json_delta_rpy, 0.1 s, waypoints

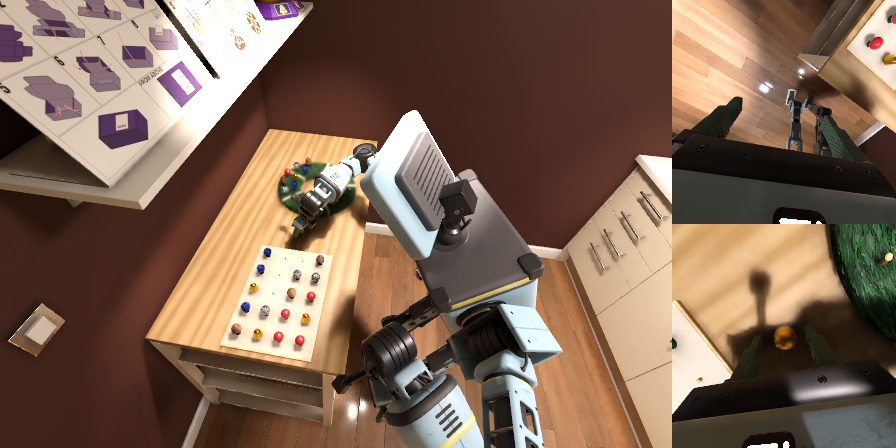R 466 -431 845, 25 -24 -94, -68 -73 0, 56. L 364 278 1104, 1 0 -100, 0 -100 0, 110. Base. Camera 499 458 1837, -14 -66 -73, -98 18 3

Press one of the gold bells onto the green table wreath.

{"right": {"position": {"x": -0.1, "y": -0.1, "z": -3.5}, "rotation": {"roll": -0.5, "pitch": -0.7, "yaw": 0.2}, "grip": 0.00}, "left": {"position": {"x": -0.1, "y": 0.2, "z": -0.1}, "rotation": {"roll": 0.0, "pitch": 0.4, "yaw": 0.0}}, "base": {"forward": 0.2, "left": -0.1, "turn_left": 0.0}}
